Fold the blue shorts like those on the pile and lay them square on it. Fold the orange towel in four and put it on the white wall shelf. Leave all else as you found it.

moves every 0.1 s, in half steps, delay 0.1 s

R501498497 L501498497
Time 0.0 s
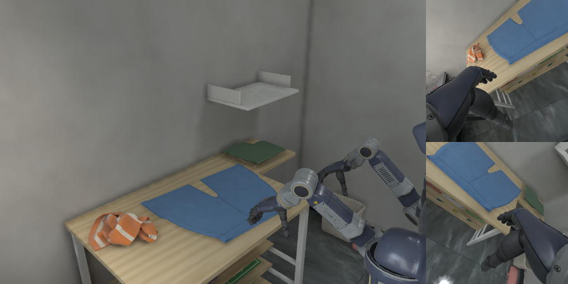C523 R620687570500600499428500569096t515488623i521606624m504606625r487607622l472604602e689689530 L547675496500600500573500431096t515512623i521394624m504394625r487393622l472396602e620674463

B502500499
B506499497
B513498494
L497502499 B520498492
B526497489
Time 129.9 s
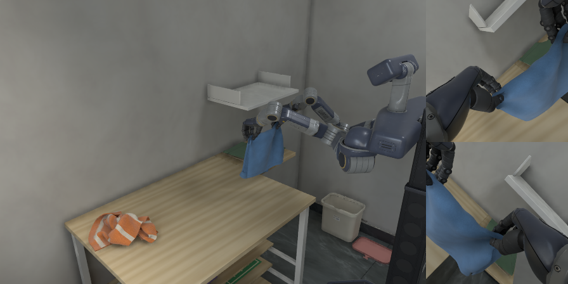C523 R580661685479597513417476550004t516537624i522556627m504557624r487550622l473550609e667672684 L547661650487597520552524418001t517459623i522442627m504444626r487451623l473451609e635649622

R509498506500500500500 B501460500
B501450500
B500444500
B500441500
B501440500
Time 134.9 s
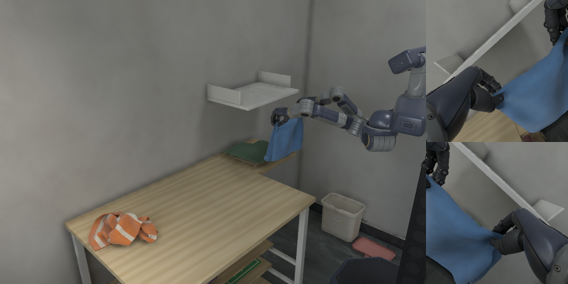C523 R618661728459588526426452547004t516537624i522556627m504557624r487550622l473550609e712684723 L585661694473588540548548427001t517459623i522442627m504444626r487451623l473451609e679657662

R501502497514502522500 L501502494523498516500
R501502494514502522500 L501502494523498516500
R501502494515502523500 L501502494523498513500e516532487
R501502497516500525500 L501502494524500515500
R502502499516500525500m501489495 L501502494524500515500
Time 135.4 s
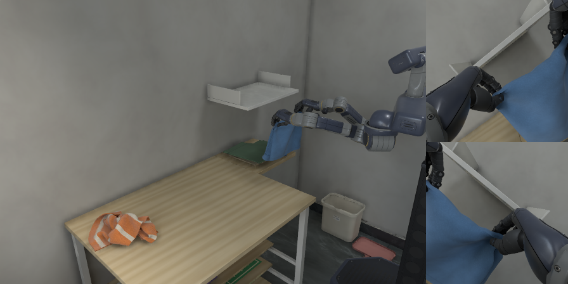C523 R617661728443573538439431540004t516538624i522557627m504557625r487550622l473550609e720695716 L584661694461573557541568440001t517459623i522442627m504444627r487451622l473451609e683667659

R502502499515500523500e532536469 L501504497523500516500
R501502497515500523500 L501502497523500516500i497528487
R501502497515500523500r500497499 L501502497524500515500e509540477
R501504497515500523500 L500502500524500515500i497528487
R500504500514500522500 L500504500523500516500
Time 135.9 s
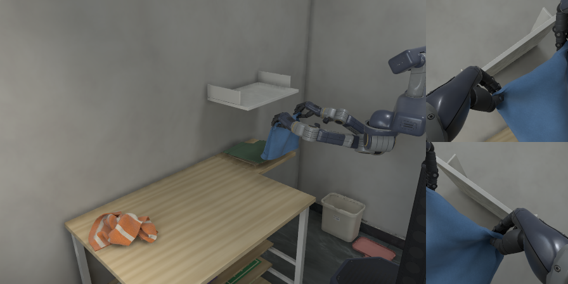C523 R616661729429552547456415529004t516538624i522557627m504557625r487551622l473550609e728705705 L584662694452553570530585457001t517459623i521442627m504444627r487452622l473451609e686679652

R500504500514500522500r501497499 L499504498522500515500
R499502498514500522500 L499502498520500513500e501526483
R499502498513500520500 L500502500520500513500
R501498502512500518500 L500500500518500512500
R500500500510500515500 L499502498515500512500
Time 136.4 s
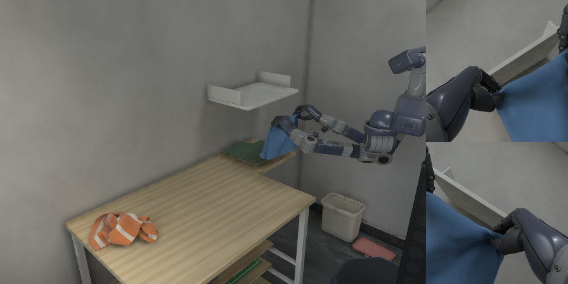C523 R616662729421532552474405517004t516538624i522557627m504558625r487550623l473550609e730712693 L583662695446532578518595474001t517458623i521442627m504444627r487452622l473451609e687687647

R500502500509500513500 L500500500514500510500
R499502498508500512500 L499500498513500508500
R501500497505500508500
L501500497503500501500
L502498499
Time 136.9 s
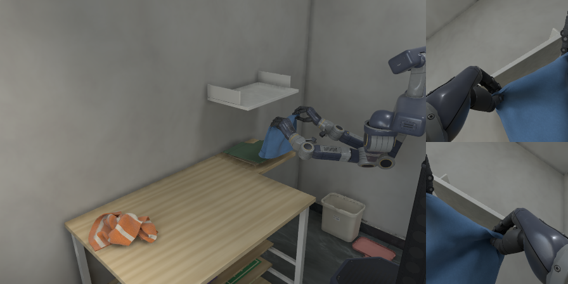C523 R615662730418521554483402511004t516538624i522557627m504558625r487550623l473550609e731713689 L582662695444521580512598483001t517458623i521442627m504444627r487452622l473451609e686689645

hold
hold
hold
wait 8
B501500500
B508500500
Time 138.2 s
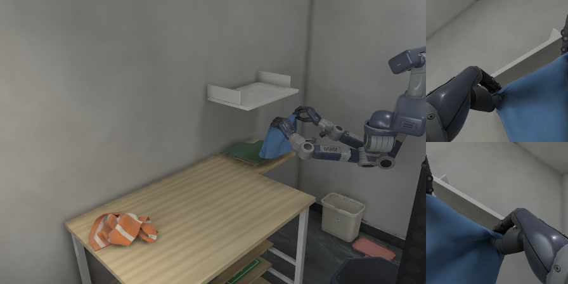C523 R615662730418520554483402511004t516538624i522557627m504558625r487550623l473550609e731713689 L582662695444521580512598483001t517458623i521442627m504444627r487452622l473451609e686689645

R502498499 B520500500
B533500500
B542500500
B545500500
B542500500
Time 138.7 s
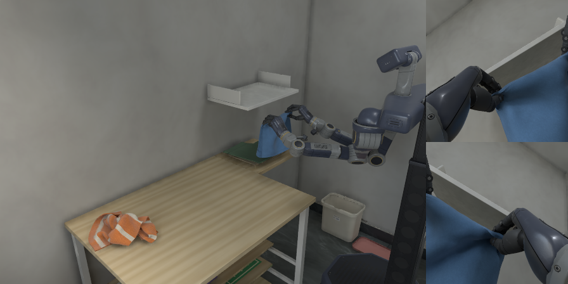C523 R602663742418521554483402511004t516538624i522557627m504558625r487550623l473550609e717713701 L569663707444521580512598483001t517458623i521442627m504444627r487452622l473451609e673689657

B533500500
B519500500
hold
hold
hold
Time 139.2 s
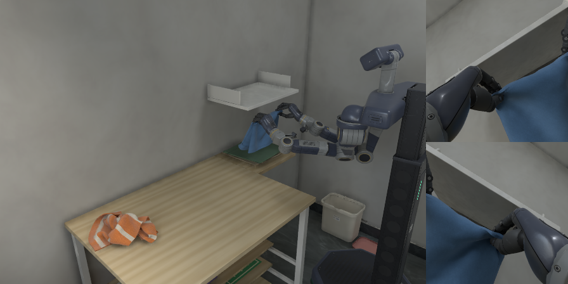C523 R595662748418520554483402511004t516538624i522557627m504558625r487550623l473550609e711713707 L562662713444521581512598483001t517458623i521442627m504444627r487452622l473451609e666689663

hold
hold
hold
hold
hold
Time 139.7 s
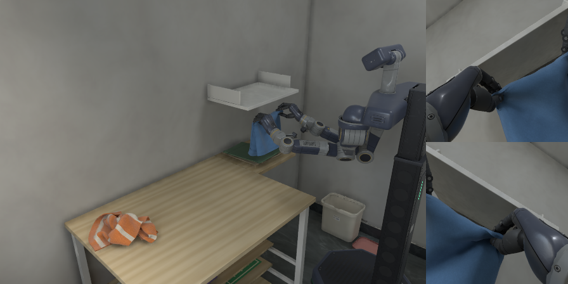C523 R595662748418520554483402511004t516538624i522557627m504558625r487550623l473550609e711713707 L562663713444521580512598483001t517458623i521442627m504444627r487452622l473451609e666689664

R502496496500500500500
hold
R502498499
R502498499
R496498505 L495498503
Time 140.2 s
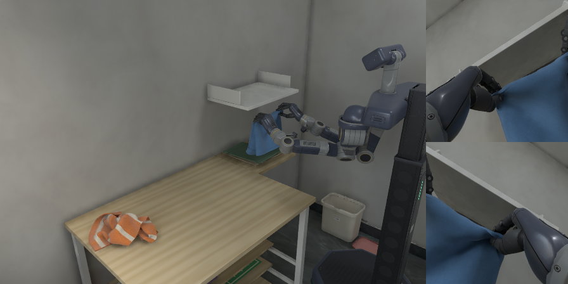C523 R595662748418521554483402512004t516538624i522557627m504558625r487550623l473550609e711713707 L562662713444521580512598483001t517458623i521442627m504444627r487452622l473451609e666689664

R489498509 L488498510
R484498515 L483498518
R480498520 L482498519
R478496521 L480498520
R478498521 L478498521
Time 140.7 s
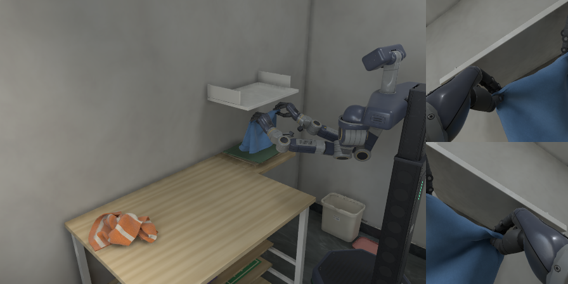C523 R590662753418521554483402511004t516538624i522557627m504558625r487550623l473550609e707711712 L557662718445521581512598483001t517458623i521442627m504444627r487452622l473451609e661687666

R478498524 L476498525
R474498526 L474498526
R473498528 L473498528e469480518
R471498529 L471498529
R472498530 L471498529
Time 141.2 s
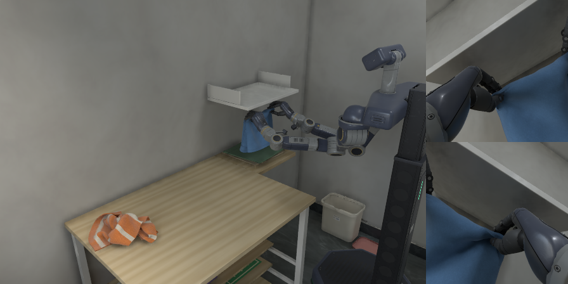C523 R583663761418521554483402511004t516538624i522557627m504558625r487550623l473550609e701706719 L550663727445521581512598483001t517458623i521442627m504444627r487452622l473451609e654683670

R472498530 L471500529
R471498529 L471498529
R471496529 L471498529
R472496530 L471498529
R472498530 L471498529
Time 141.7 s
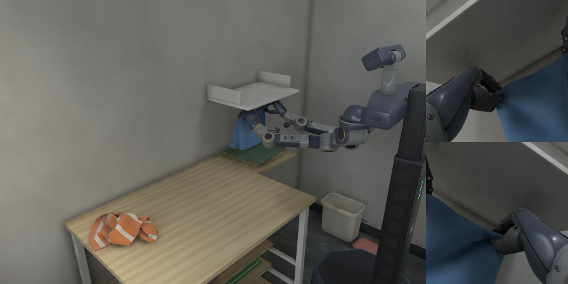C523 R574663770418521554483402511004t516538624i522557627m504558625r487550623l473550609e695699728 L541663735445521581512598483001t517458623i521442627m504444627r487452622l473451609e644679672

R473498528 L473498528
R472498526 L474496526
R476496525 L476498525e464476507
R478496524 L477498523
R479498523 L478498521
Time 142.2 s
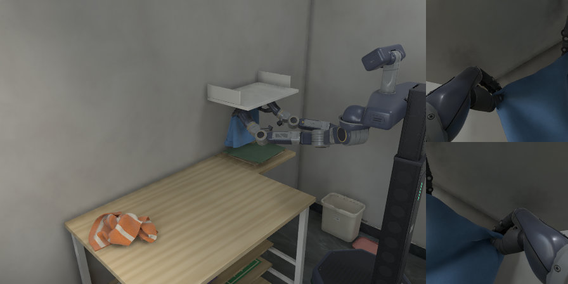C523 R566663778418521554483402511004t516538624i522557627m504558625r487550623l473550609e689690734 L533663743444521581512598483001t517458623i521442627m504444627r487452622l473451609e635674674

R482498519 L482498519
R484498515 L484498515
R487496513 L486496512
R493496507 L493496507
hold
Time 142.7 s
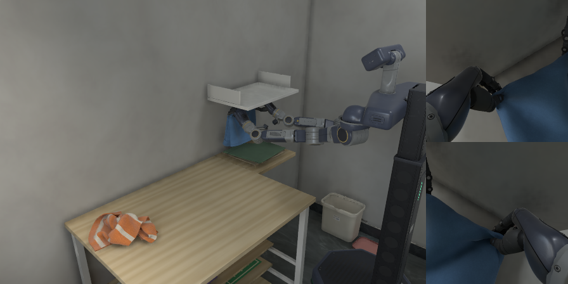C523 R562663783418520554483402511004t516538624i522557627m504558625r487550623l473550609e684684736 L528663748444521581512598483001t517458623i521442627m504444627r487452622l473451609e629671674

hold
hold
hold
hold
R502500496
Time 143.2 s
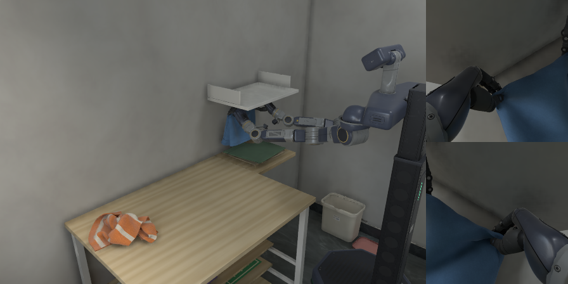C523 R562663783418521554483402511004t516538624i522557627m504558625r487550623l473550609e684684736 L529663748444521580512598483001t517458623i521442627m504444627r487452622l473451609e629671674

R502504496 L502504496
R502508496499500498500 L504510495500500500500
R504512495 L504512495
R506514494 L506512494499500498500
R507516493499500498500 L506516494
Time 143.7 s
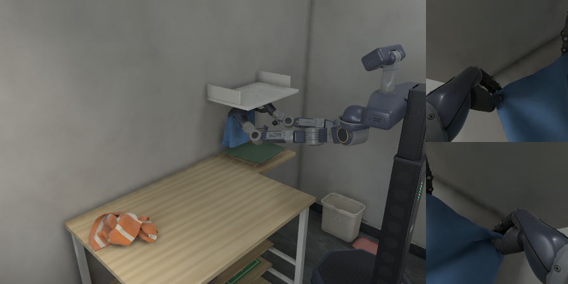C523 R562666783418522553482402512004t516538624i522557627m504558625r487550623l473550609e685685736 L529666748444522580513598482001t517458623i521442627m504444627r487452622l473451609e629672673

R507514493 L507516493497500499500
R509514492498502497500 L508516490496500498500
R511516488497500495500 L511516488495500496500
R513518487496500493500 L513518487494500494500
R515516486496500493500 L515518486492500496500
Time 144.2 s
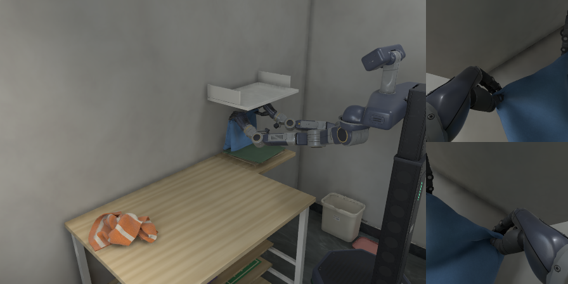C523 R564672781420527553478404515004t516538624i522557627m504558625r487550623l473550609e687689734 L531672746445527579516596478001t517458623i521442627m504444627r487452622l473451609e632675673

R516518485495500492500 L515518486492500496500
R516520485495500492500 L515520483491500494500
R517520482493500490500 L518520483490500492500
R517520482492500488500 L517520482487500492500
R517520479491500487500 L518522481487500492500e521508498
